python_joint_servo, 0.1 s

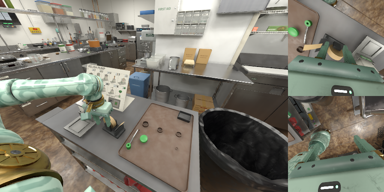R joints 19 137 -10 110 162 -93 35, 354 -446 298, 0 0 -100, 0 -100 0, 110. L joints 43 94 -33 136 127 -107 -84, 325 379 126, 1 0 -100, -33 94 0, 45. Torso joints 292. Base. Head 31 34. Camera 160 46 497, 71 43 -56, 52 -85 0
right.servo_j([0.328, 2.385, -0.180, 1.927, 2.836, -1.626, 0.607])
right.gripper.move(0.110)
left.servo_j([0.746, 1.647, -0.568, 2.366, 2.213, -1.862, -1.458])
left.gripper.move(0.045)
torso.move(0.292)
base.move(0.000, 0.000, 0.000)
head.move(0.549, 0.593)

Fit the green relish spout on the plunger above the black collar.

right.servo_j([0.328, 2.385, -0.181, 1.927, 2.836, -1.626, 0.606])
left.servo_j([0.727, 1.419, -0.574, 2.439, 2.160, -2.042, -1.273])
head.move(0.547, 0.593)
